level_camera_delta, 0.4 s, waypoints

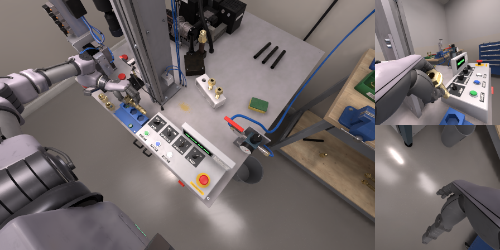R 221 1046 -439, -28 72 -64, 51 68 53, 96, tips 15 -12 123, 26 106 124, 5 106 125, -16 106 122, -40 102 103. L -252 635 364, 49 75 -44, -87 47 -16, 15, tips 15 -30 124, 22 -61 125, 5 -61 125, -12 -43 55, -28 -40 51. Base. Head 40 68. Camera 1635, 0 93 37, 100 0 0

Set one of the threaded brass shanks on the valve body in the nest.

R500500501t500500500i500500500m500500500r500500500l500500500 L480497545449459522485t505465484i499518492m500520489r500500500l500500500 E499500
